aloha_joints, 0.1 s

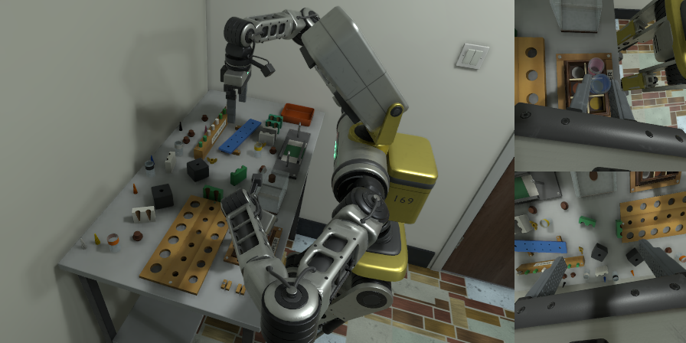R joints 132 25 -102 91 -52 97 -116, 396 -79 313, 0 0 -100, 0 100 0, 110. L joints 110 71 -117 136 -61 57 -56, 264 135 104, -19 -56 -81, -95 32 0, 27. Torso joints 386. Base. Camera 179 792 833, 13 -76 -64, -97 -22 6
[1.927, 1.234, -2.036, 2.376, -1.056, 0.990, -0.984, 0.25, 2.312, 0.432, -1.774, 1.584, -0.903, 1.690, -2.019, 1.00, 0.386, 0.000, 0.000, 0.000]

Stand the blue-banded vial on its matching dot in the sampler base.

[1.921, 1.233, -2.040, 2.377, -1.066, 0.983, -0.983, 0.21, 2.312, 0.431, -1.774, 1.583, -0.903, 1.690, -2.019, 1.00, 0.386, 0.000, 0.000, 0.000]
